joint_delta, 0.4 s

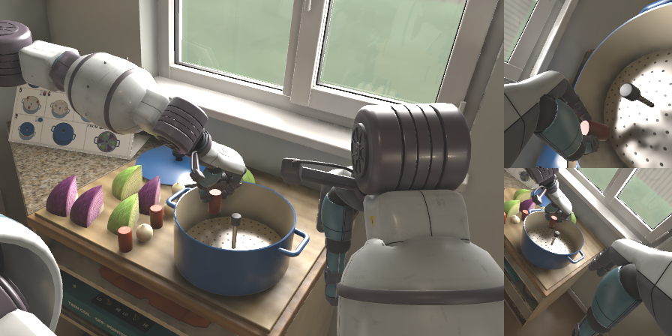R joints 34 66 44 131 -86 104 -170, 450 -453 295, 1 0 -100, 92 39 1, 119, tips 21 -14 152, 30 130 154, 6 130 154. L joints 129 20 -99 110 54 -80 59, 705 -105 129, 17 30 -94, -86 50 0, 13, tips 22 -34 153, 23 -80 155, 9 -55 81. Torso joints 396. Base. Camera -23 -551 672, 79 39 -48, 48 -87 9

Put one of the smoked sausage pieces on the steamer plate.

R499499501501499501500500t500500500i500500500m500500500 L477497480500467512518487t500496499i500504499m500500500 T501 B500500500
